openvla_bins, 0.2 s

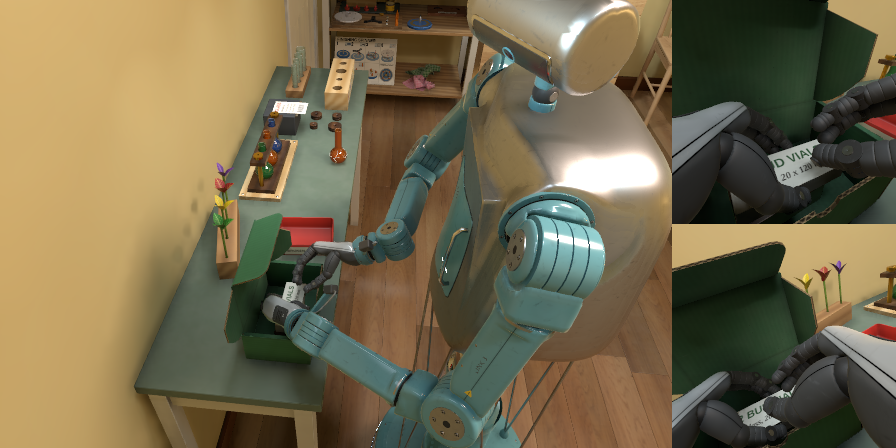R -71 129 1129, -62 78 -4, -66 -50 56, 18, tips 15 31 124, 21 63 125, 4 64 126. L -103 180 1159, 16 6 99, 96 21 -17, 44, tips 14 -15 124, 22 -75 125, 4 -73 125. Base. Camera 962, 0 -74 -67

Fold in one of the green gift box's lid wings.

128 128 128 128 128 128 49 128 128 128 128 128 128 128 128 128 128 127 127 128 128 128 110 131 137 130 128 123 129 128 127 128 128 128 128
